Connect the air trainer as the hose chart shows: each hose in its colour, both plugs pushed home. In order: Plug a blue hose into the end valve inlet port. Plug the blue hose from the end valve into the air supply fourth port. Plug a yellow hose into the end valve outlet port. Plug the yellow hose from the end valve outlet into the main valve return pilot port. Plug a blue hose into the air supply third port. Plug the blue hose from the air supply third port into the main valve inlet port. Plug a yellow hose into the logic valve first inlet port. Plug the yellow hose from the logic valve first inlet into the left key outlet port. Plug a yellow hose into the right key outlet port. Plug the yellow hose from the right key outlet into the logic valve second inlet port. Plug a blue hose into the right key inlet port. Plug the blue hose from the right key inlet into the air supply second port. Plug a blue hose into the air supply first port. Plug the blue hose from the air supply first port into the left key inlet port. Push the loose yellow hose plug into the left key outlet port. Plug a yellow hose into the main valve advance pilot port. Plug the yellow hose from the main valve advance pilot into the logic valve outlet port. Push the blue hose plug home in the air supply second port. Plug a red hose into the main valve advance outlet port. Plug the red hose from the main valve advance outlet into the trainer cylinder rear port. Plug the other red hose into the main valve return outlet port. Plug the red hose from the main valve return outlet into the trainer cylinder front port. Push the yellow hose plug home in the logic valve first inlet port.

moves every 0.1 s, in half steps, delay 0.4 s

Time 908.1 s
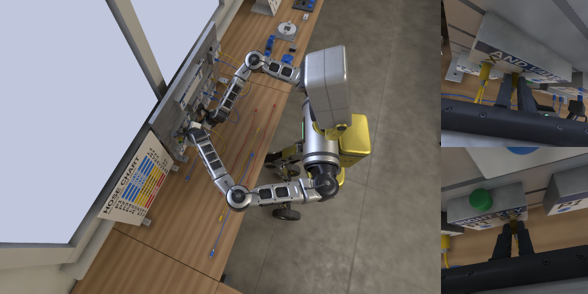C566 R452772403442578525541500591011e526694436 L441741377456571555537458583011e501702285

R502500499500500500515 L503498500500500500516
hold
hold
hold
L499500498
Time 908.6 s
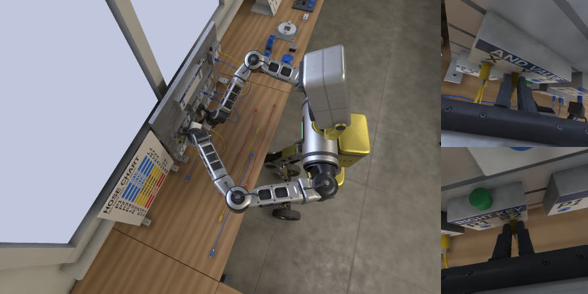C566 R452772403442577526541500591011e526694436 L441741377455570556537457583011e501702283

hold
hold
hold
R503496500500500500506 L500496497500500500503
R509490498 L503484490
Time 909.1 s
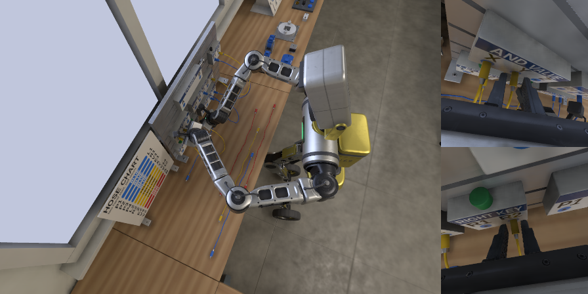C566 R453773403441577526541500591026e526694436 L441741377455570556537458583027e501702283

R515480493500502500500 L503468478498496501500
R523470490500504500500 L503454459494488499500
R530462489500512500500 L502450438490478497500
R537458492500522500500 L499454414489470499500
R541460493500530500500 L499462399488466497500
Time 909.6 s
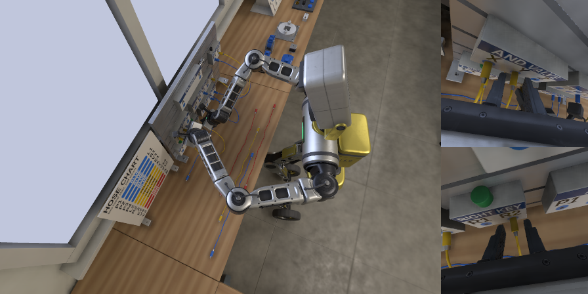C566 R454771403442577526541500591032e526693436 L442739375454570556537458583030e501701282

R544462498500532500500 L497468393486466496500e522458450
R548464503502532499500 L490478393485464497500e521466458
R549464504502532499500 L480490394485464497500
R551464503499532498500 L472520410485464497500
R552466505500534500500 L468558436486464498500
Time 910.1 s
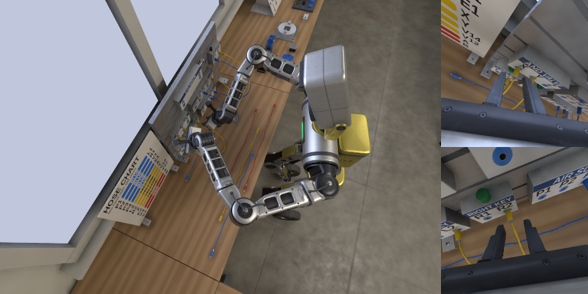C566 R464760401447577536557500582032e527687436 L442727354444575536514466593030e504691271

R551466506500534500500 L473586465486464498500
R549466504502532499500e504476492 L483600485485466497500
R552466505502532499500e504476492 L495604497485466497500
R552464505500532500500e505480496 L500606503486464498500
R551466503500532500500e506476495 L502606506486464498500
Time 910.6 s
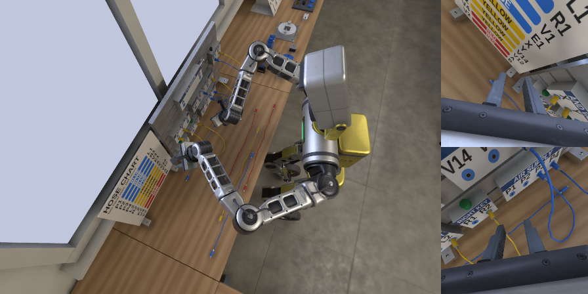C566 R478751402461577551579500561032e528681435 L436733331439579506481478596030e507688265

R550466502500532500500e510464490 L504604505486464498500
R545470503502528499500e512458486 L504596502486468498500
R538474503500522497500e514458486 L506586501489472499500
R528482501499518498500e511470489 L506568501492476499500
R517488499500512500500e508482494 L503544500494484499500
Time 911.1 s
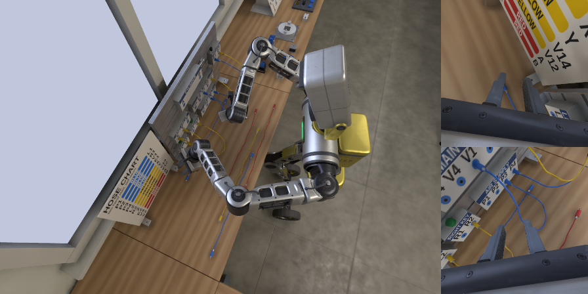C566 R492741403477577560594500535032e529675433 L435761330445579474449492586030e501699282

R510494500500506500500 L500522500497492500500
hold
R501500502 L500502500
L500500500
hold
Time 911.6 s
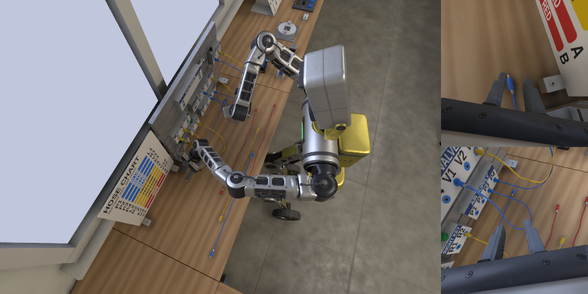C566 R500735403488577563598500518032e532666430 L435780330453577456431500573030e502712300

L500504500
L500512500
L500522500
L500530500498498501500
L501532502
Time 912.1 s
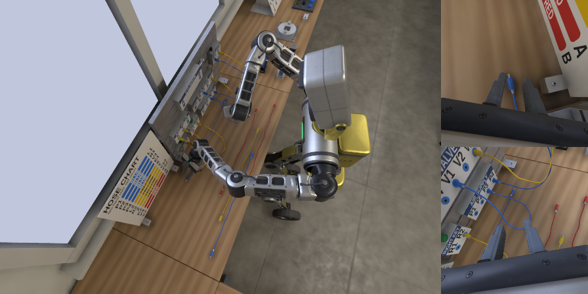C566 R500735404489577563598500518032e533666430 L435780330454577456431500572030e502713301

L501526502
L500516500
hold
L500502500
L500502500500500500470
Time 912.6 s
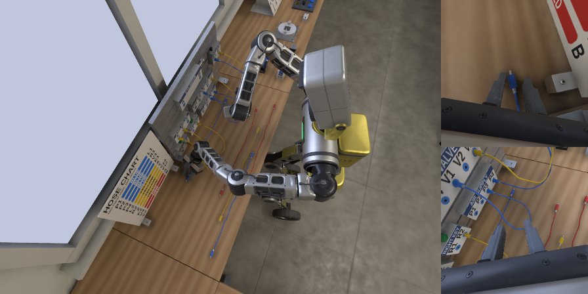C566 R500735404489577563598500518032e533666430 L436786330454576455430500572030e503717303

hold
hold
hold
hold
hold
R489514499 L497496492
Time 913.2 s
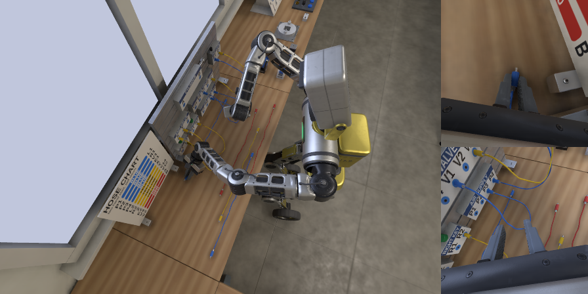C566 R500735403489577563598500518032e533666430 L436788330454576455430500572012e503718304

R475532497 L491490482
R456554496 L480486462
R443572499 L474484444
R437584507 L468488426
R435586518 L463492417
R438582534 L460494414
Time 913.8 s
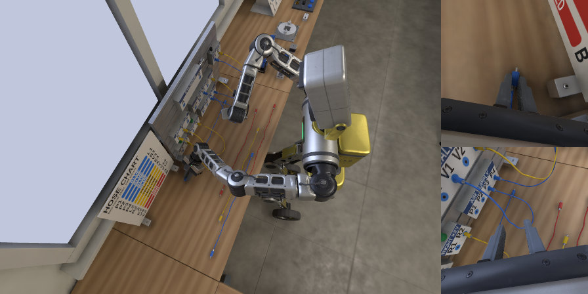C566 R498739403489577563598500518032e531668429 L435787329454576455430500572011e503717302

R443580547 L460494414
R451582548 L465496423
R462584540e491568505 L471498434
R479570524e494564505 L480500452
R491548512 L488500471
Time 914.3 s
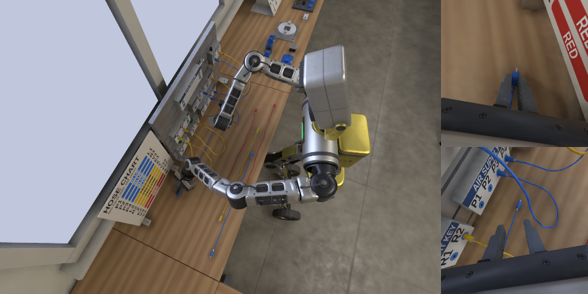C566 R480762408489577563598499517032e523683424 L425784306454576455430500572011e502715290

R498522504 L496500488
R500508500
L500500500
hold
hold
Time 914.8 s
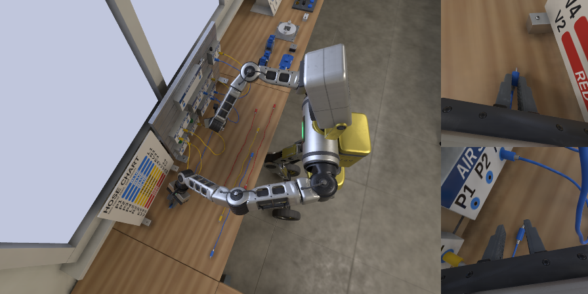C566 R473779415489577563598500517032e521699425 L419784293454576455430500572011e502714285

R503502495500498500500
R506508488500496500500
R504522489500494500500
R501534494500492500500
R499534498e501532502
R500526500500498500500e503534508
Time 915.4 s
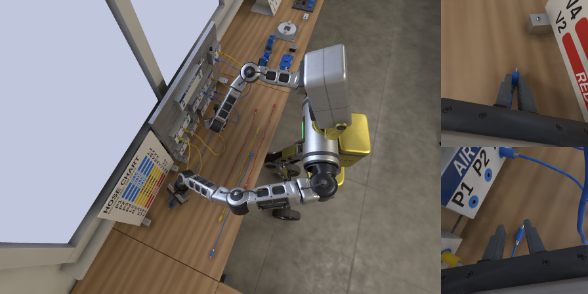C566 R473780415489577563598500518032e521699425 L419784293454576455430500572011e502715285

R501514502
hold
R500502500
R500502500500500500467
hold
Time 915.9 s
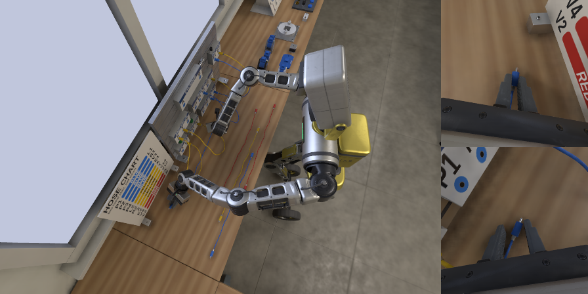C566 R474788414486577562597500523032e521706424 L419784293454576455430500572011e502715284

hold
hold
hold
hold
hold
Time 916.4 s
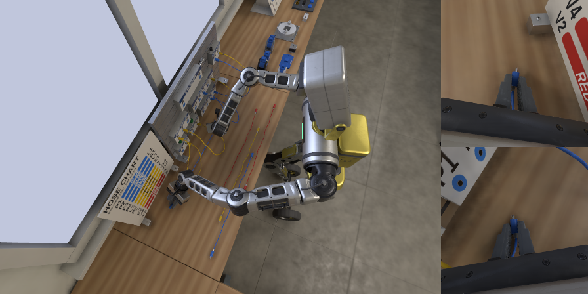C566 R474788413485577562597500523011e521706424 L419784293454576455430500572011e502715284

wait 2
R503490495 L506486501500502500500
R510474487500498500500 L516472500500506500500
R525458477498496501500 L533460497499514498500
R540454466498496501500 L549454494500522497500
R555456460500494503500 L567454488502526499500
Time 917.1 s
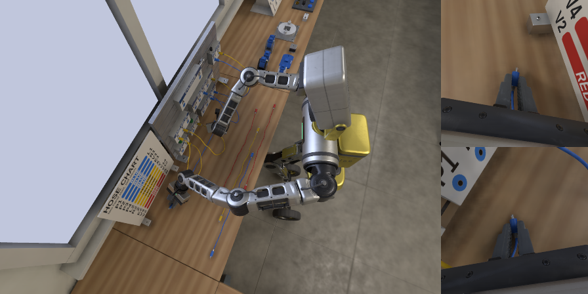C566 R474788413485577562597500523011e521706424 L419784293454576455430500572011e502715284

R571464452498492504500 L584462480500530500500
R584472449495488504500 L596472473500532500500
R592482448495488504500 L602482465499534498500
R590484450497488505500 L606488463500544497500
R590478452497486505500 L605478478504544499500
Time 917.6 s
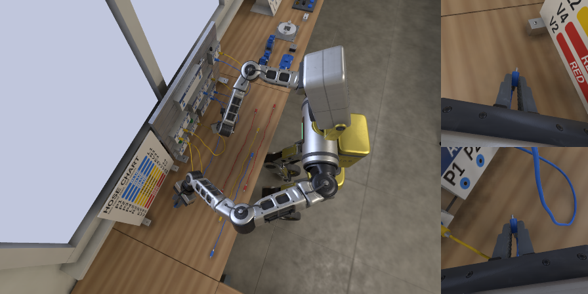C566 R482778406481577561596502527011e522698427 L430773292447576463442500582011e506705265

R576470471495484504500 L595464511500534500500
R557462488495486504500 L581450541499530498500e538480470
R534454504497488505500 L559440565499528498500
R511450517497488505500 L537438580500526500500
R493450526495488504500 L519440592500524500500
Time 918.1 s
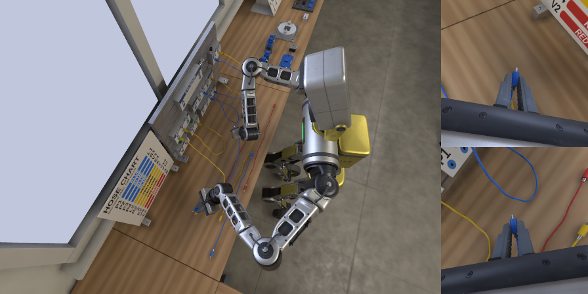C566 R506772392470578555592508539011e522694426 L457766285439576480468500595011e525699238

R482454532495488504500 L508442598499524498500
R477460536497488505500 L506448602499524498500
R478470537497488505500 L504456606500522500500e451462564
R480482539497488505500 L504468609501520502500
R481494540498488504500 L504482612502520499500
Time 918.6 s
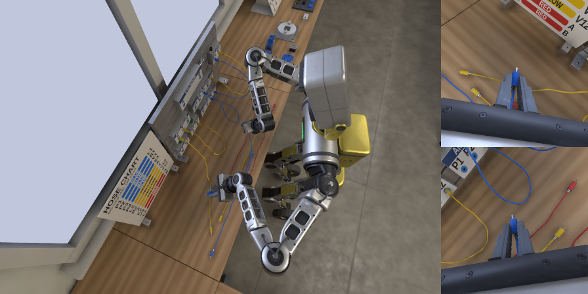C566 R514759394460579547586514550011e526685433 L471751303436576496494500600011e526693238

R480508539497488505500 L504498612502520499500
R480524539495486507500 L505510610500518500500
R483536536495484507500 L504524609500516500500
R484546535495482507500e545544551 L504534606501516502500
R477550536495482507500e553564555 L499546600501514502500
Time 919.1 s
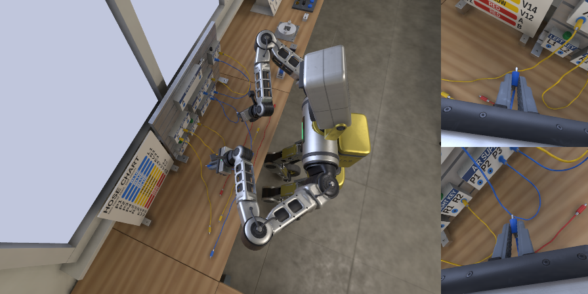C566 R508752405452578539579520559011e538679449 L472740332437577509514501599011e512685257

R468550538493480508500e565570553 L494554596500514500500
R458544538492478509500e571560548 L485560591502514499500
R446536538490474510500e572550540 L476568583503512500500
R434526539491472512500e559530530 L465572568501510502500
R426518538491470512500e544522517 L456574555500508500500e502528529
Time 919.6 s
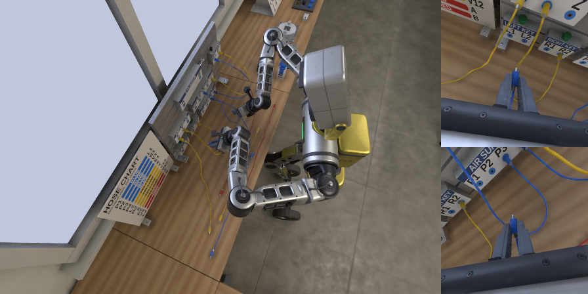C566 R503763415442577527567527569011e551690463 L473748362439577518529501596011e502688282

R431508532491474512500e526514510 L458562538500506500500e505540539
R450502521493482508500e511508504 L469544522500504503500e505536522
R471496508495490504500 L482524509
R487496503497496502500 L492508499
L498504497
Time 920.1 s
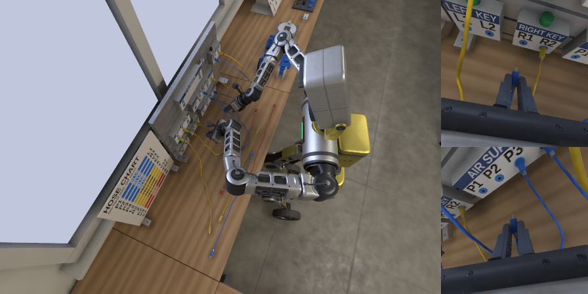C566 R489771424432573508549537579011e567702473 L467764382441577524538500592011e501700301

R500500500
hold
hold
hold
R485502507 L482500506500500497500
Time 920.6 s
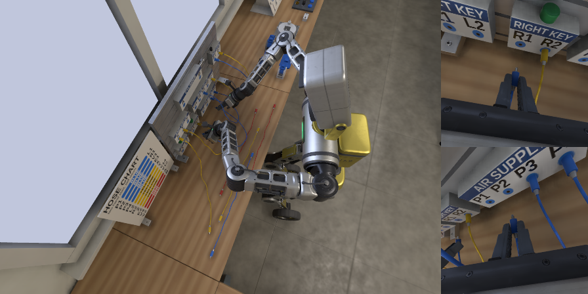C566 R480772428428569496537542583011e568703473 L461772386441576526540500591011e502705305

R470502513 L467502513499500496500
R462502517 L464502516
R464500516 L467500516
R471498512 L471498512
R479500509 L479500509
R489500506 L489500506
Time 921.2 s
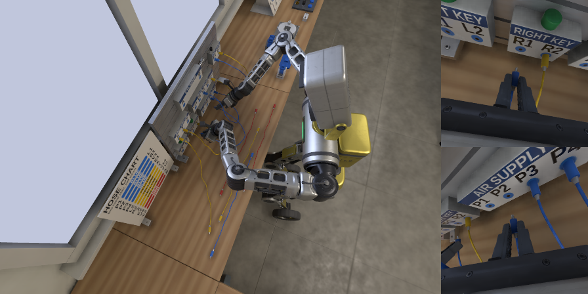C566 R476772430428569496537542583011e566702472 L457773387442578525540500592011e502706307

L497500502
hold
hold
hold
L498500501
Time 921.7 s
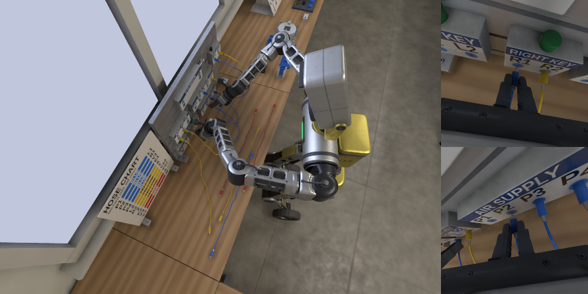C566 R469772433428569496537542583011e562702471 L451773390443578525540500591011e503707311

R497500500 L497498502
R492500503 L492498503
R487500506 L488500504
R485500507499500498500 L484500505
R480500510 L479500509
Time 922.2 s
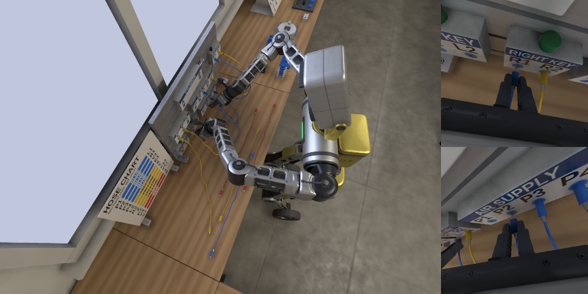C566 R470772433428569496537542583011e563702471 L451773390442578525540500591011e503707311

R474500513 L473500511
R470500513501500502500 L469500512
R473498514
R482498509
R491498505 L490500503
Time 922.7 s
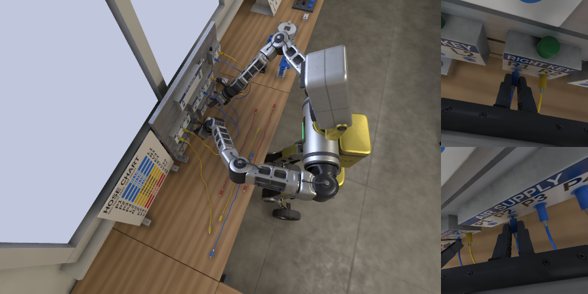C566 R468772434429570496537543583011e561701470 L449772391443579525540500592011e504708313

R502500499 L500500497
R504500499 L503500498
hold
hold
R502498499500500500515 L502500499500500500515
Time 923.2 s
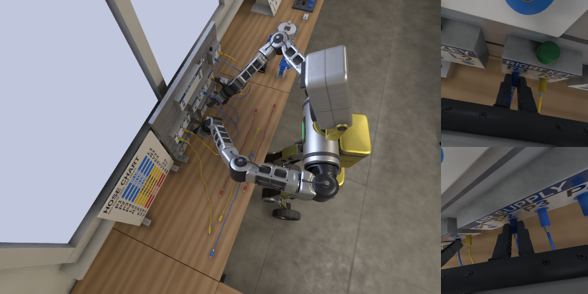C566 R466772434430571495537542583011e560701470 L448773392444579525540500592011e504708314

hold
hold
hold
R501500502 L500498500
R506496501 L508488497
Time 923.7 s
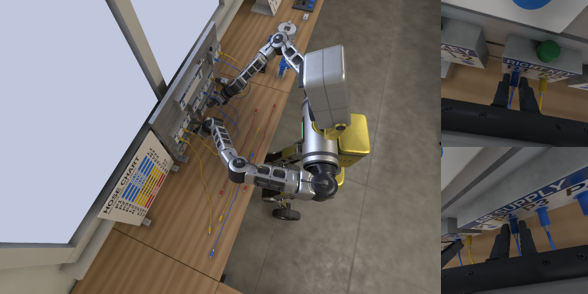C566 R467772434429570496536543583026e561701470 L448773392443578526541500591027e504708313

R513488500 L518476491500498500500
R524476501502504499500 L535458480500492500500
R537466504500508497500e530480509 L549442469498484501500
R548454503502516496500 L562436456500476500500
R554446501504524492500 L569438446499472498500
R557440498503530490500 L564446429499470498500
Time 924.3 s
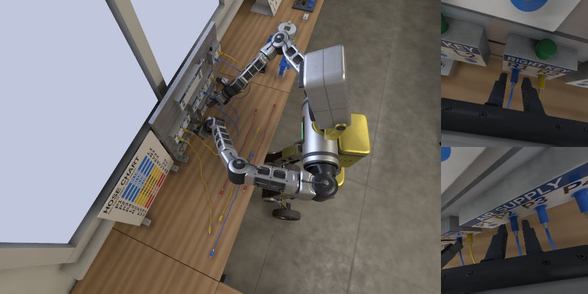C566 R468771434428570496536543583026e562701471 L450770391442578525540500592026e503706311

R558438495503532490495 L554458414500468500495
R556444481505532491500 L538474399500468500500
R555452467505532491500 L523488390497470500500
R550462450504532489500 L511500385497470500500
R546472439504530489500e421458461 L503506384499468498500
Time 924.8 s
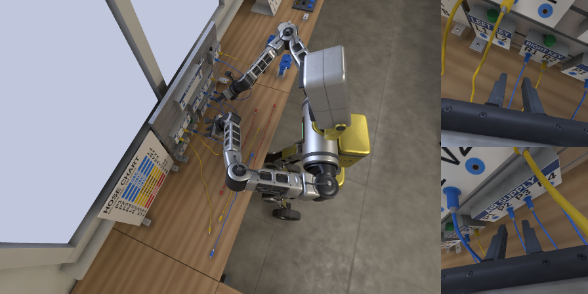C566 R481758434433573509553539576026e571696474 L466754378438578512520500598026e501693301

R540480428504530489500 L497512383499468498500
R536486423505532491500 L495516384500470500500
R535494422505532491500 L494518385500470500500
R534500420503532490500e407476408 L494518385499470498500
R532506421503530490500e421464399 L495518387497470500500
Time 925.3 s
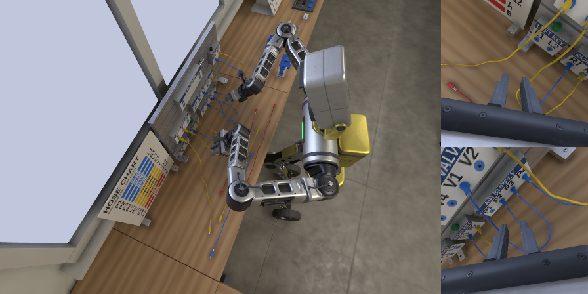C566 R495747426444578528574531560021e561688469 L473750351436577496494500600021e502689282

R531512422504530489500e434454387 L495516387498470501500
R532522424504532489500e446456380 L495518387500470500500
R533528426504532492500e453484389 L495518387500472500500
R533536428504530492500e461504398 L496520388498470501500
R530542431503530490500e469514405 L496520388498470501500
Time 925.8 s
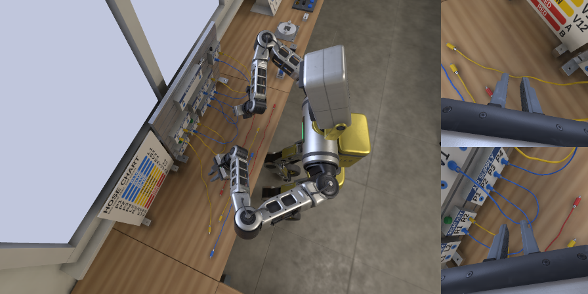C566 R506745403464581547591521534021e535679446 L471755317441577477464500593021e508691261

R528546432503530490500e473530414 L496522388500472500500
R529552434503530490500e477546422 L496522388500472500500
R529556437503530490500 L497524390499470498500
R527558441503530490500 L497526393499470498500
R525560447501530492500 L497530393498472501500
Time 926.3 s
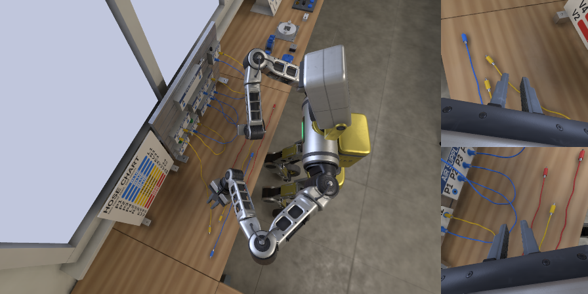C566 R514752385484580557599513509021e523676415 L470760289448577462441500581021e520694243

R523560454502528493500 L498536394498472501500
R517556466502524493500e498564471 L500546409500472500500
R511548479501518494500e499556483 L499550424500474500500e502510499
R507534489500512497500 L501544453498482501500e492504503
R502522496502508499500 L501532479500490503500
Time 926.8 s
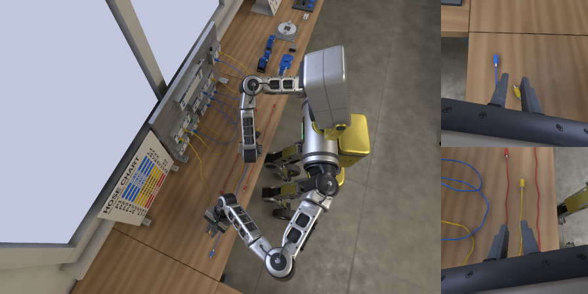C566 R522768366512579561597503477021e519691396 L469768255462577448420501560021e533699232

L501518494500494500500
R500502500
hold
hold
R500508500498502501500 L501508502
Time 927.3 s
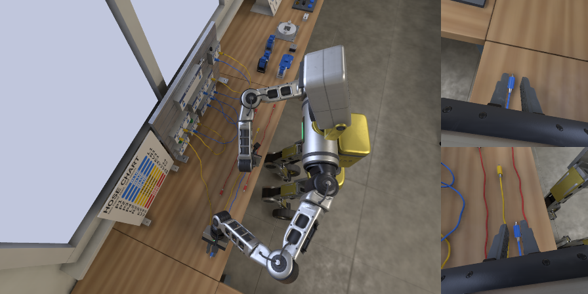C566 R525780361525576560593500462021e519703391 L470779238473576442410500543021e534701231

R499518498 L501518502501500502500
R499530498500504500500 L500530500
R499534498500504500500 L500534500
R499530498 L500530500
R499522498498502501500 L500522500
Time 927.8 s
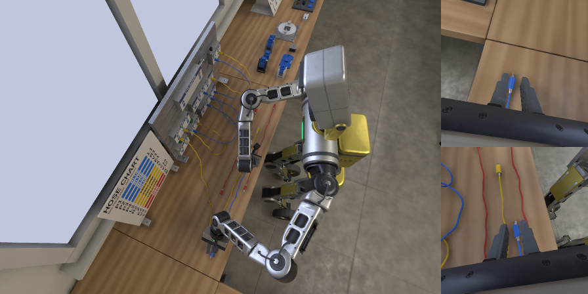C566 R525781361525577559592500461021e519704391 L470781238474577441409501542021e533702231

R500512500 L502512499
hold
hold
R500506500499500498479 L501502502502500499479
hold
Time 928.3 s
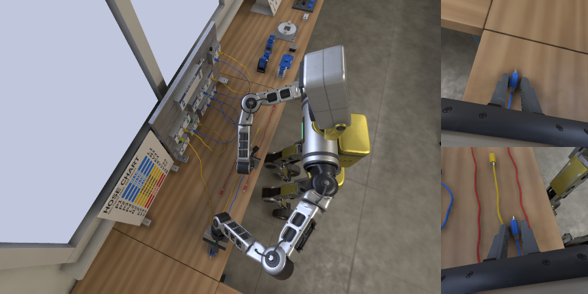C566 R525788360526577559591500459021e519709389 L470788238473577441409500541021e530704233

L498502501500500500500
hold
hold
hold
R498498501
